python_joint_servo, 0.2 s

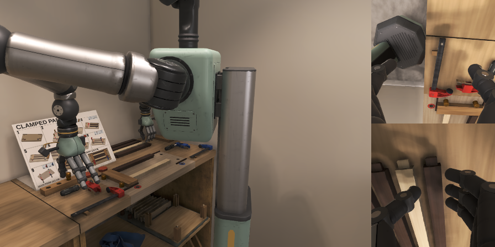R joints 89 74 -114 67 -67 9 -69, 447 -647 916, -1 -1 -100, -90 43 0, 33, tips 0 -26 145, 23 24 147, 0 24 147, -23 24 147. L joints 107 35 -114 127 -71 3 -25, 407 150 1023, 0 1 -100, 91 -41 0, 99, tips 0 59 145, 23 -102 129, 0 -58 146, -23 -102 129. Torso joints 833. Base. Camera -119 852 1413, 20 -95 -24, -98 -21 1
right.servo_j([1.548, 1.288, -1.985, 1.169, -1.167, 0.149, -1.212])
right.gripper.move(0.033)
right.move_thumb(0.000, -0.026, 0.145)
right.move_index(0.023, 0.024, 0.147)
right.move_middle(0.000, 0.024, 0.147)
right.move_ring(-0.023, 0.024, 0.147)
left.servo_j([1.874, 0.620, -1.988, 2.222, -1.241, 0.052, -0.432])
left.gripper.move(0.099)
left.move_thumb(0.000, 0.059, 0.145)
left.move_index(0.023, -0.102, 0.129)
left.move_middle(0.000, -0.058, 0.146)
left.move_ring(-0.023, -0.102, 0.129)
torso.move(0.833)
base.move(0.000, 0.000, 0.000)

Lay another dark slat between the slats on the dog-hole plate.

right.servo_j([1.519, 1.277, -1.987, 1.154, -1.143, 0.167, -1.212])
right.gripper.move(0.032)
right.move_thumb(0.000, -0.025, 0.144)
right.move_index(0.023, 0.025, 0.147)
right.move_ring(-0.023, 0.025, 0.147)
left.servo_j([1.874, 0.618, -1.987, 2.220, -1.242, 0.053, -0.433])
left.gripper.move(0.100)
